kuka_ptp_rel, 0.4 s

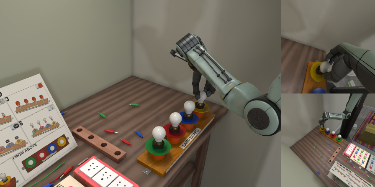R joints 39 14 98 -40 -110 79, 369 -399 982, 0 0 -100, -69 -73 0, 36, tips 12 26 148, 33 82 150, 8 81 149, -13 52 67. Torso joints 787. Base. Camera 347 495 1447, 28 -83 -48, -95 -32 1

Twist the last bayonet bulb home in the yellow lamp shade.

PTP_REL {A1 0.34, A2 -0.76, A3 8.04, A4 -0.02, A5 -0.09, A6 -11.96}
GRIP(60.1)
SET_thumb({thumb_x 5.3, thumb_y -11.6, thumb_z 0.5})
SET_index({index_x -1.1, index_y 12.9, index_z 0.0})
SET_middle({middle_x 0.0, middle_y 14.5, middle_z 1.0})
SET_ring({ring_x 0.0, ring_y -3.3, ring_z 9.3})
